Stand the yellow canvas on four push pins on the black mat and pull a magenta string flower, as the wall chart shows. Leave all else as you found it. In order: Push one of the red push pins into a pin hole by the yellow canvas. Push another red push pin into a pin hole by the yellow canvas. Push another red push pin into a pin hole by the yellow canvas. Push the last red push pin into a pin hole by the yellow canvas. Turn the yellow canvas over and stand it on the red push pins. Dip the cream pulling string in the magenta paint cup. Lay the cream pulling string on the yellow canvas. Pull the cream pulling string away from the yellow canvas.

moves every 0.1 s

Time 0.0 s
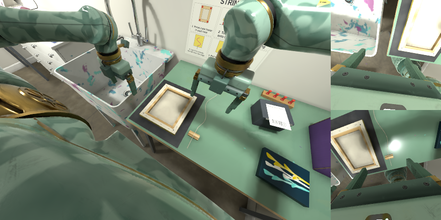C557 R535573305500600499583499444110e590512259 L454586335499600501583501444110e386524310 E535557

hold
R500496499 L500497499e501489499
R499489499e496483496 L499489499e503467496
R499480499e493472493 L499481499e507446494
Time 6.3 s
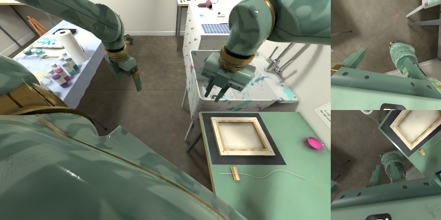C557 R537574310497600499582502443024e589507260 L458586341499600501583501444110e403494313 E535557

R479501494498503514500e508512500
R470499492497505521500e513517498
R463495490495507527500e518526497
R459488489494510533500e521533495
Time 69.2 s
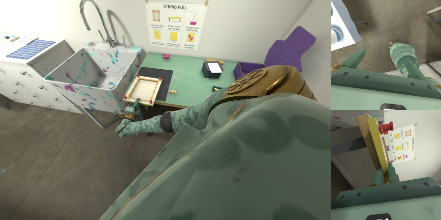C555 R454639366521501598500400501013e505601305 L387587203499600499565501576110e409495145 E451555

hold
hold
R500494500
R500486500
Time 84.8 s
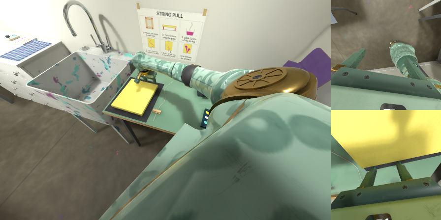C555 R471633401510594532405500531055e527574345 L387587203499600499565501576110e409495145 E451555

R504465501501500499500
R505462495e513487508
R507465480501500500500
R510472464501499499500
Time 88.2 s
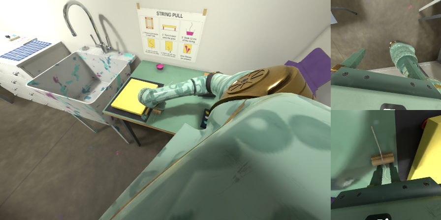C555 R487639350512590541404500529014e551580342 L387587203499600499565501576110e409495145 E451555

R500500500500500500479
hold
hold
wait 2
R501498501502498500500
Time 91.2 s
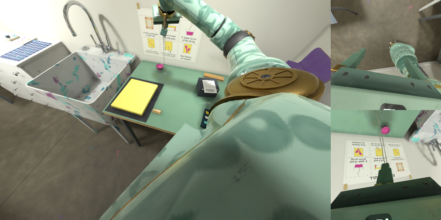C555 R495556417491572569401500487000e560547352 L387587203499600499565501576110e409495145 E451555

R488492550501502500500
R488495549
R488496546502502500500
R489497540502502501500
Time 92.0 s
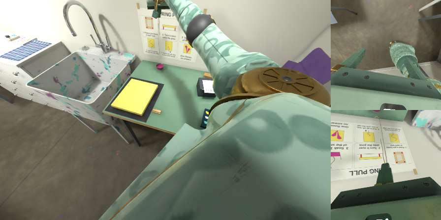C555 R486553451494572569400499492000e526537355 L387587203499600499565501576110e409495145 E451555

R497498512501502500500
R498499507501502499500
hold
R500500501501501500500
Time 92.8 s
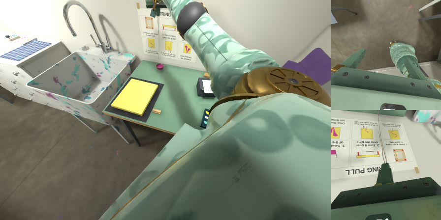C555 R485552455496571571400500494000e518531353 L387587203499600499565501576110e409495145 E451555

hold
hold
hold
hold
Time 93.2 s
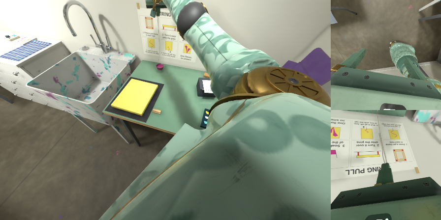C555 R485552455496571571400500494000e518531353 L387587203499600499565501576110e409495145 E451555

hold
hold
hold
R499509500
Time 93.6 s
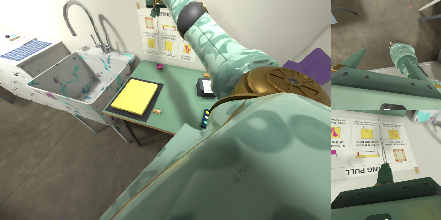C555 R485552455496571571400500494000e518531353 L387587203499600499565501576110e409495145 E451555

R499520501
R500529501
R500532501
R500533500
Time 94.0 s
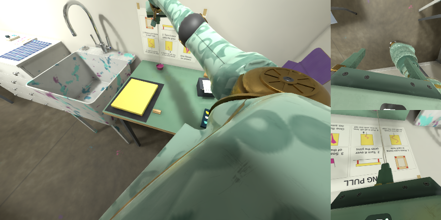C555 R485562455496571571400500494000e520538354 L387587203499600499565501576110e409495144 E451555

R500533500
R501533500
R501534500
R500534499
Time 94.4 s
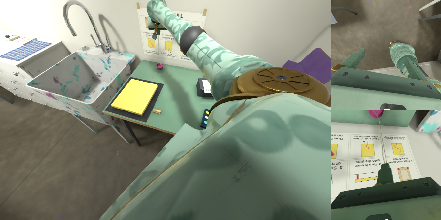C555 R485578455496571571400500494000e522546353 L387587203499600499565501576110e409495144 E451555

R500533499
R500533500
R500533500
R500530499
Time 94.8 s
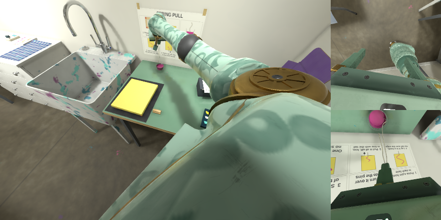C555 R484593455496571570400500494000e520551352 L387587203499600499565501576110e409495145 E451555

R501522499
R500500500
R500477500
R501462499
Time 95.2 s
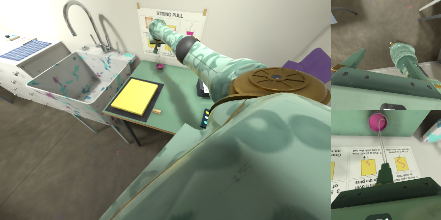C555 R484594455496571571400500494000e520551352 L387587203499600499565501576110e409495144 E451555

R501456499
R501455500
R500457500
R500459499
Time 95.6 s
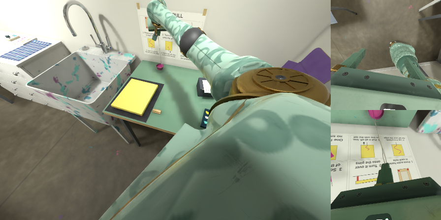C555 R484575455496571571400500494000e522545354 L387587203499600499565501576110e409495145 E451555

R500462499
R501463500
R500464500
R500468499
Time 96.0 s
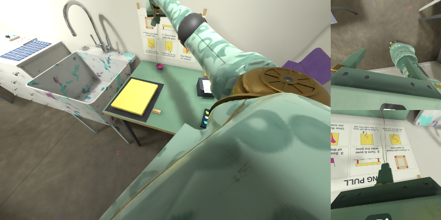C555 R484559455496571570400500494000e519535353 L387587203499600499565501576110e409495145 E451555

R500473499
R501484499
R501494500
hold
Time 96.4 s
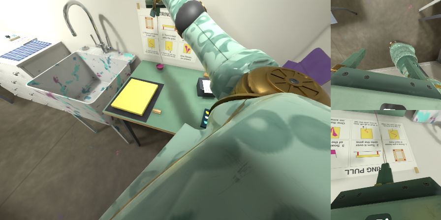C555 R485552455496571571400500494000e517529352 L387587203499600499565501576110e409495145 E451555

hold
hold
hold
hold
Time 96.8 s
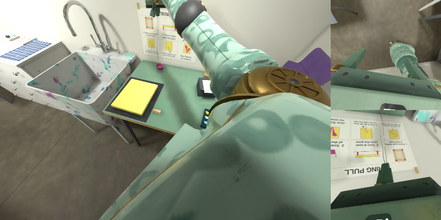C555 R485552455496571571400500494000e516529352 L387587203499600499565501576110e409495145 E451555

hold
hold
R498500498500498500500
R496500495500496500500
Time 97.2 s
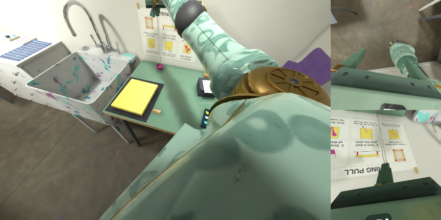C555 R484552455495571571400500493000e517530353 L387587203499600499565501576110e409495145 E451555

R494500491499496500500
R492499486499495499500
R489499480500495500500e520519505
R486499475500495500500
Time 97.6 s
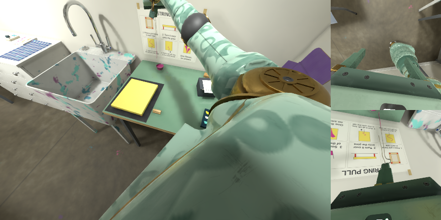C555 R480552449491571570401500486000e524538354 L387587203499600499565501576110e409495145 E451555

R482499470500495500500
R478498465500494500500
R476498459499494500500
R474498455499495501500
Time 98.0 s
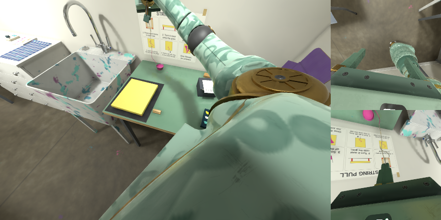C555 R472552434485571569402501478000e530546355 L387587203499600499565501576110e409495145 E451555

R473498453499495501500
R472497452499495500500
R471497451499495500500
R471498450500495500500
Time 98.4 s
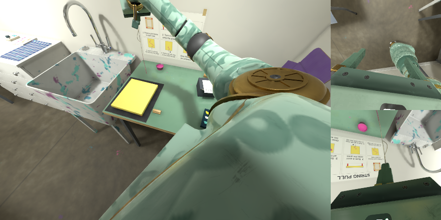C555 R460551414480571568404500471000e529550354 L387587203499600499565501576110e409495145 E451555

R472498450500495500500
R472498451499495500500
R473499453499495500500
R474499456499495500500
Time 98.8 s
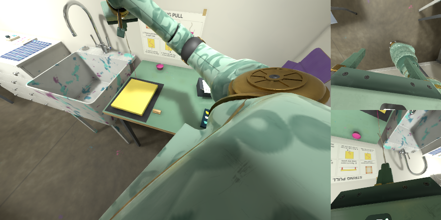C555 R450550395475570566406500465000e523553353 L387587203499600499565501576110e409495145 E451555

R477499461499494500500
R480499466499494500500
R484500472500495500500
R487500477500495500500
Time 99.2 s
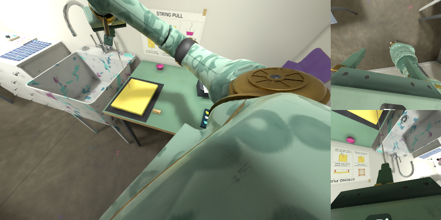C555 R441550378469570564410500457000e517553351 L387587203499600499565501576110e409495145 E451555

R490500483499495500500
R493499488499495500500
R496499493500495500500
R498500497500495500500
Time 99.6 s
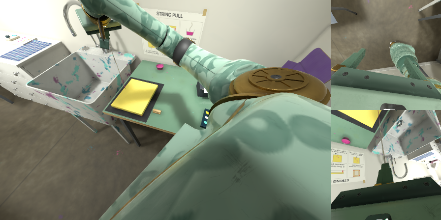C555 R438550372465571562413500451000e515553350 L387587203499600499565501576110e409495145 E451555

R500500499
hold
hold
hold
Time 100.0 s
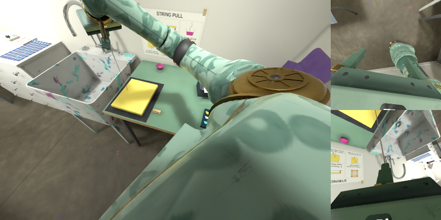C555 R437550372463571560415500448000e515553350 L387587203499600499565501576110e409495145 E451555

hold
hold
hold
hold
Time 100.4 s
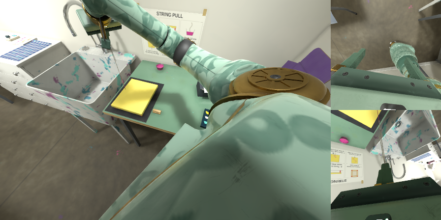C555 R437550372463571560415500448000e516553350 L387587203499600499565501576110e409495145 E451555

hold
hold
hold
hold
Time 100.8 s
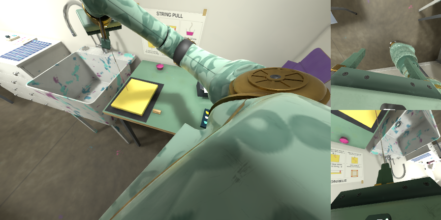C555 R437550372463571560415500448000e516553350 L387587203499600499565501576110e409495145 E451555

hold
hold
hold
hold
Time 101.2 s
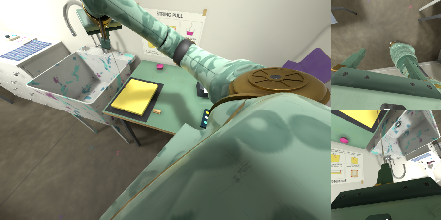C555 R437550372463571560415500448000e516553350 L387587203499600499565501576110e409495145 E451555

hold
R500509499
R501518500
R504521505
